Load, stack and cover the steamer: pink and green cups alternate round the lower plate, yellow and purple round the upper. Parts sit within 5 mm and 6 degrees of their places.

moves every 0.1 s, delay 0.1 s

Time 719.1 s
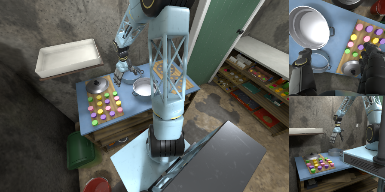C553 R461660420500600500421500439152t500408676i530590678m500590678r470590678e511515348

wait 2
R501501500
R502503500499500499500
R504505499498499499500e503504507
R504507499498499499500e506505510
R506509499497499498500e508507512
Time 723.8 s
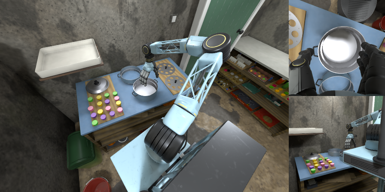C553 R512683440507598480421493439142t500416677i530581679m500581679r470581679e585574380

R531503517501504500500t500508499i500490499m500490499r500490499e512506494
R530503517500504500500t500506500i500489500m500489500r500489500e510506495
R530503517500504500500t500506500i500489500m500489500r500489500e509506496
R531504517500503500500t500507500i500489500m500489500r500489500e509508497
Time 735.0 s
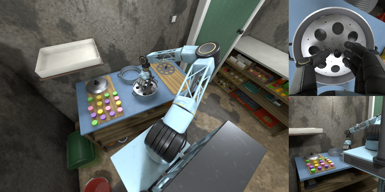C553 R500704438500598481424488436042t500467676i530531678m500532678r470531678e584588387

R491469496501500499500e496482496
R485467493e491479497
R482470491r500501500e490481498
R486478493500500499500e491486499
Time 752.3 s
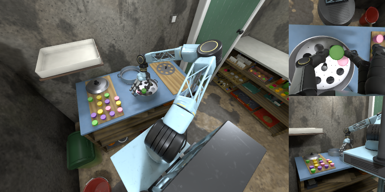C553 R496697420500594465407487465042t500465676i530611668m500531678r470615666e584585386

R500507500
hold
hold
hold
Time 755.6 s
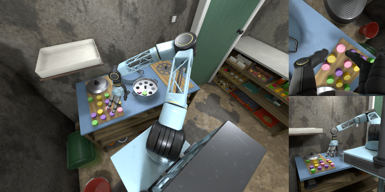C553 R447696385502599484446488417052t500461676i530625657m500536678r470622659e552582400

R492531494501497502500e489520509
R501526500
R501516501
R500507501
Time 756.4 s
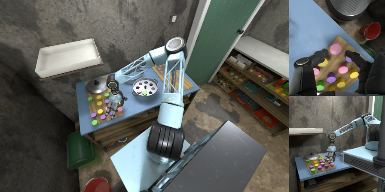C553 R441709381500599486453487413052t500461676i530624657m500536678r470622659e544590405

R500505500
R499511500
R498517500e497514505
R498519500t500501500m500498500r500502498
R500517501
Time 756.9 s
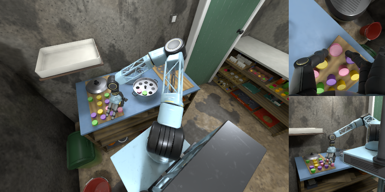C553 R441713381500599486453487413052t500461676i530624657m500536678r470622659e543593406

R500512500t500503499i500498502m500495499r500499500
R500506500t500503500i500500499m500498500r500503497
Rt500502500i500499500m500497500r500503497
Rt500502500i500498502m500497500r500502498
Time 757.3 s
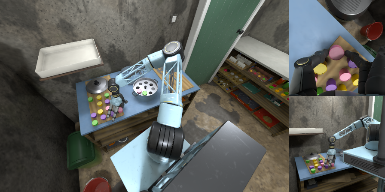C553 R441719381500599485453487413047t500463675i530624658m500533678r470619662e542597407

Ri500503497m500499500r500505495
Rt500504500m500496500
hold
Rt500500501m500499500
R500499500t500501500i500502498m500496499r500504497
R500494500i500499500r500501499
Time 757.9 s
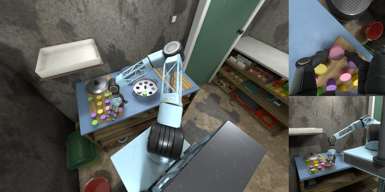C553 R441719381500599486453487413043t500465676i530620661m500531678r470619662e542597407

R500486500t500504499i500499501m500495499r500499500
R502472501i500499500r500497502e509484494
R506461503i500501499r500495504e516477490
R514455508499500500500r500493505e525473486
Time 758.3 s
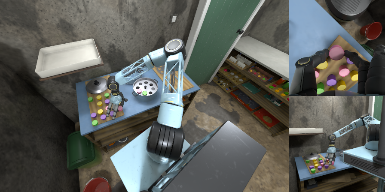C553 R441711381500599486452487413042t500465676i530616664m500530678r470618662e544593406

R524456514i500496503e533475483
R534465521e542479480
R542476525e546486479
R546487528e546493479
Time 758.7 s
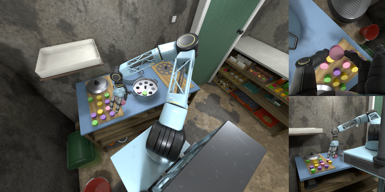C553 R452695388500599485453487413042t500465676i530614666m500531678r470611667e556582399

R548495529e545497479
R549499529e542501479
R549500529e539501479
R549500529500501499500e536501479
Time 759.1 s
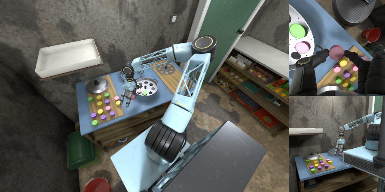C553 R472693400499599485453486413042t500465676i530613667m500531678r470611667e575581390

R549500530e533501479
R548500530e531502479
R548500529e528502479
R548501529e526503480
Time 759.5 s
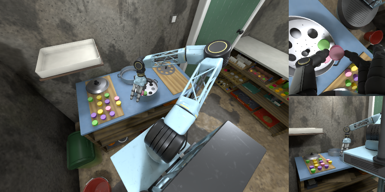C553 R492693412500599485452486413042t500465676i530613667m500531678r470611667e590582381

R546502528e524504482
R537509522
R525516515
R512517508
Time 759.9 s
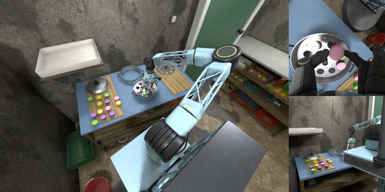C553 R509696422500599485452486413042t500465676i530613667m500531678r470611667e599585374

R504513502
R500508500
R499504500
hold
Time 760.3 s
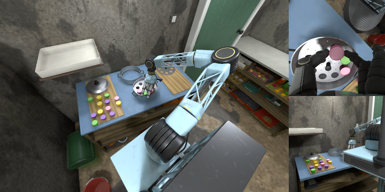C553 R511700423500599485452487413042t500465676i530613667m500531678r470611667e600587375

hold
hold
R500502500
R500505500e502507501
R500508501
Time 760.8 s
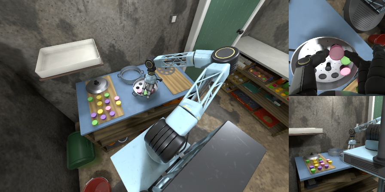C553 R511701423500599485452487413042t500465676i530613667m500531678r470611667e600587375

R500509501t500502499i500499500m500497499
R500508500t500501500m500499500
R500506499t500499500i500501500m500501500
R500503500
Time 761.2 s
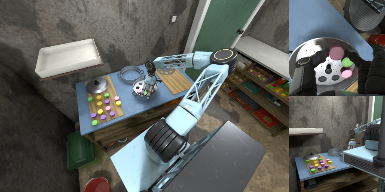C553 R511704424500599485452487413043t500465676i530611667m500531678r470611667e600590376

Rt500499500m500501500
R499500500t500498500m500501500
Rt500498500m500501500
R500501500t500498500m500501500
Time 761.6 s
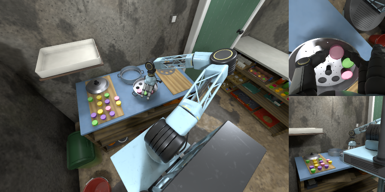C553 R511705424500599485452487413045t500464676i530613667m500532678r470611667e600591376

R500500500t500498500
R500495500
R499487499t500498500
R496476497t500500501i500505496m500501500r500505496e500488495
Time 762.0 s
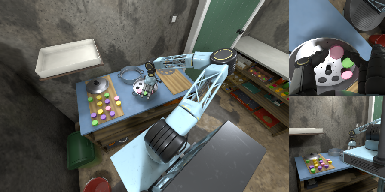C553 R511705424500599485452487413047t500463676i530612667m500533678r470611667e600590376

R490470494t500499500i500509493m500503500r500509493e500484494
R477476485t500499500i500509493m500504500r500511492e492485501
R463487476500499500500i500509493m500503500e484489510
R454496472r500505496e477493517
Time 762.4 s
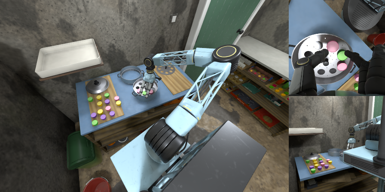C553 R507694421500599486452487413051t500462676i530618663m500535678r470619662e598584375

R452499470i500504496r500502498e475496519
R452501469e471498521
R451501469499499501500e468500522
R451501470r500501499e466499522
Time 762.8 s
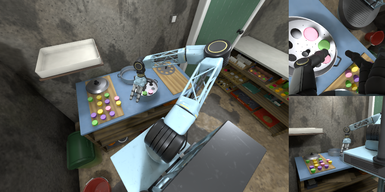C553 R488693409500599486452488413053t500461676i530623658m500537678r470624658e588582382

R452501470500499500500e464500522
R452501470500499500500e461500522
R452501469e460501521
R452501470500499501500e458501520
